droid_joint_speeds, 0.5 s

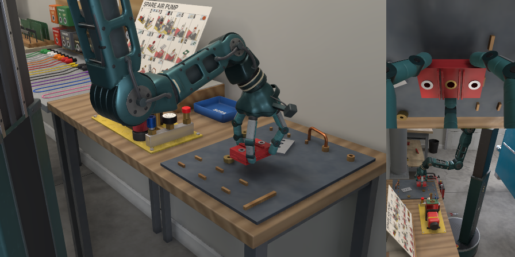R joints -46 2 103 -23 -72 -143, 364 232 54, -1 0 -100, -99 -16 1, 65, tips 0 -37 153, 33 19 153, -41 24 153. Torso joints 787. Base. Camera 253 -648 468, -3 93 -38, 100 2 -3

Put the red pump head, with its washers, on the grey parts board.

[0.17, -0.01, -0.20, 0.06, 0.25, -0.08, 0.66, 0.000, 0.000, 0.000, 0.000, 0.000, 0.000, 0.000, 0.000, 0.000, 0.000, 0.000, 0.000, 0.000]
